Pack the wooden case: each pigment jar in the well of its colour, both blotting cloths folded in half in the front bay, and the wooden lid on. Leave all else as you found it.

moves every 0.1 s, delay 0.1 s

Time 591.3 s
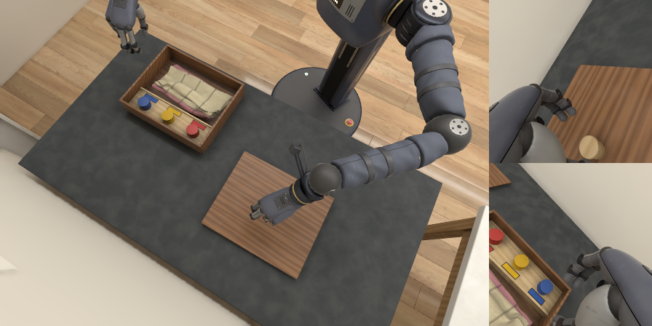C571 R426657396500600500469500405044t515517624i524576625m506576625r490540566l479539559e479641473 L517698285494600497592506539059t515490624i523417625m506416625r490460566l479461559e618648319

L502506500t500491500i500508500m500509500e501498499
L504512501t500488500i500512500m500512500
L504517501t500488500i500512500m500512500
L503521501t500490500i500512500m500512500
L502519501t500490500i500512500m500512500
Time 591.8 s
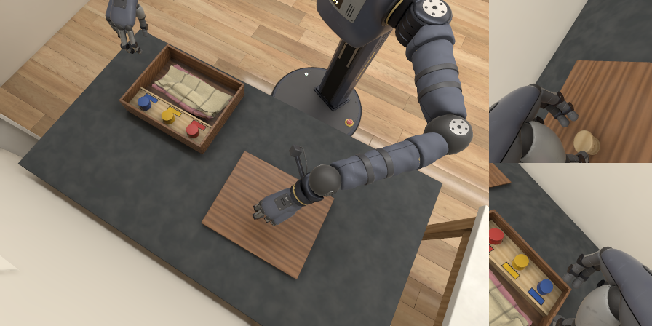C571 R426657396500600500469500405044t515517624i524576625m506576625r490540566l479539559e479642473 L518703285495600497592506539038t515480624i523427625m506427626r490460566l479461559e619649319

L501514500t500490500i500512500m500512500
L500508500t501493498i499503499m500502498r500500499
Lt502481493i498507496m500505495r500500497l500499498
Lt504468486i498513494m499510493l501500497
Li498514494m499512494r500500497l501499497
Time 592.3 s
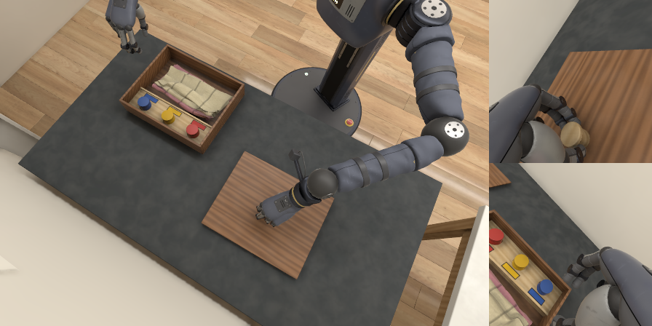C571 R426657396500600500469500405044t515517624i524576625m506576625r490540566l479539559e479641473 L519710285495600497592506539020t515472624i523436625m506438624r490460565l478461559e619651319

Lt504468487i497519493m499516494r500500497l501499498
Lt504469487i497521493l501499498
Lr500500497l500500498
Lt504468486l500500498
hold
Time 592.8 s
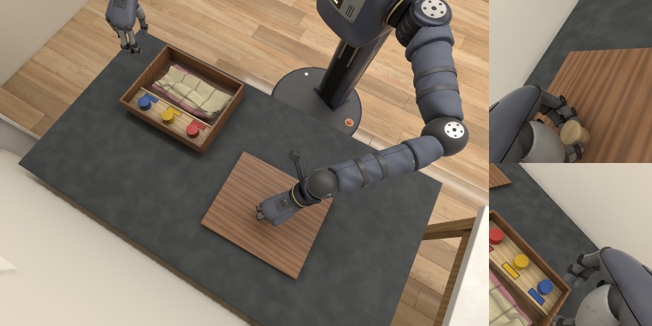C571 R426657395500600500469500405044t515517624i524576625m506576625r490540566l479539559e479641473 L519710285495600497592506539016t515469623i525437625m504441624r490459561l479460555e619651319

Lm501512494r500499497l500499498
hold
hold
L500493501i495521491r500499499l500499499
L500485501
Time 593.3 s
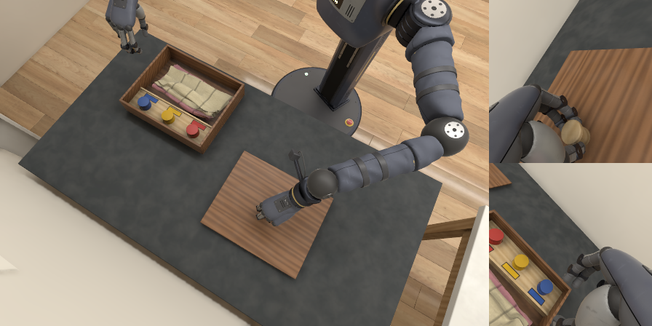C571 R426657395500600500469500405044t515517624i524576625m506576625r490540566l479539559e479641473 L519710285495600497592506539016t516469624i525437625m505441624r490459557l478459552e619651319

L500473500
L500466501m500512494r500499499
L499459502
L496457506e496483500
L487464517e492482501
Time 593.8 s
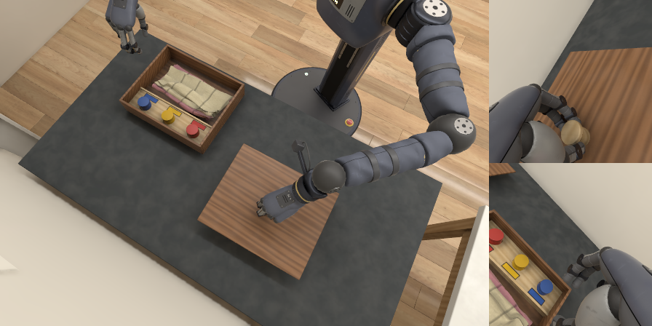C571 R426657395500600500469500405044t515517624i524576625m506576625r490540566l479539559e479641473 L518693286494600497592506539016t516470624i524437625m505441624r490457556l478458551e620647319

L479475529
L473487537
L471496540
L470500541500501500500
L470500542
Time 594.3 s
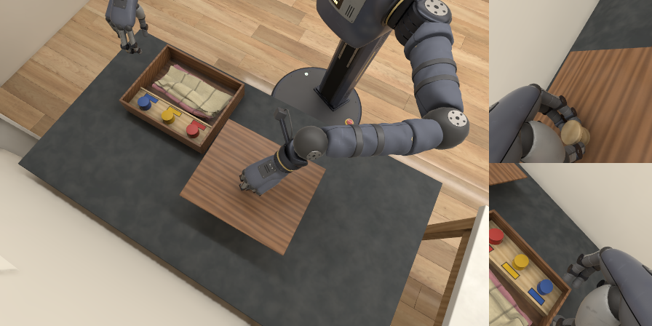C571 R426657395500600500469500405044t515517624i524576625m506576625r490540566l479539559e479642473 L505684303495600497592506539016t516470624i524437625m505441624r490457556l478458551e612641320

L470499542e471494506
L470499541e469492508
L471499541e470496509
L471500542500501500500e468497511
L470499542t502468485i496522491m501511495e468497513
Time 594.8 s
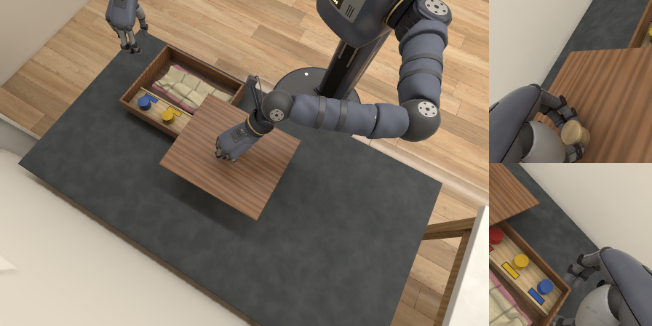C571 R426657396500600500469500405044t515517624i524576625m506576625r490540566l479539559e479642473 L489685326495600497592506538016t516470624i524437625m505441624r490457556l478458551e596639324

L470499541e465497516
L470499541e466497518
L470499541500501501500e466497520
L471499541e467497522
L471500541
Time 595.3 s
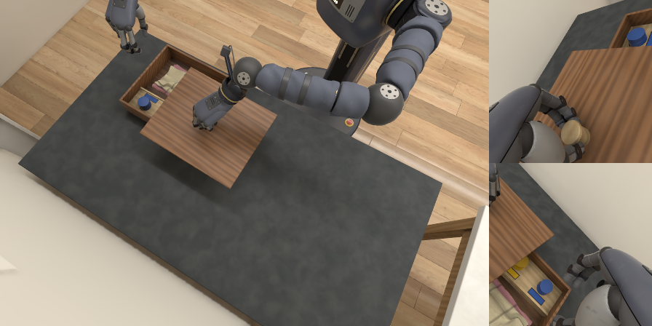C571 R426657396500600500469500405044t515517624i524576625m506576625r490540566l479539559e479641473 L472685349495600497593506537016t516469623i524436625m506440625r490457556l478458551e577638333

L470499541
L470499541
L471499541
L472500539499501501500e471500535
L476501534e475500533
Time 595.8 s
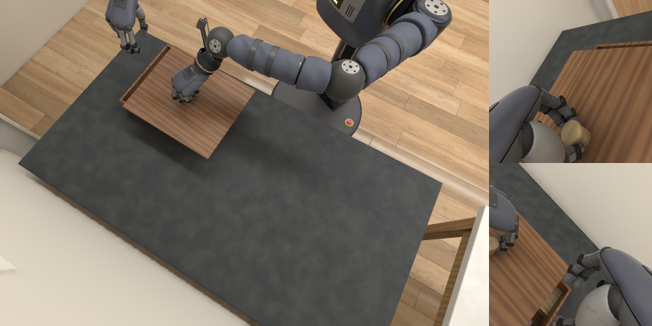C571 R426657396500600500469500405044t515517624i524576625m506576625r490540566l479539559e479641473 L455686372495600497593506537016t516469623i524436625m506440625r490457556l478458551e558638350

L481503528e481503528
L489508517e489506517
L495511506e495507507
L499508500e499505501
hold
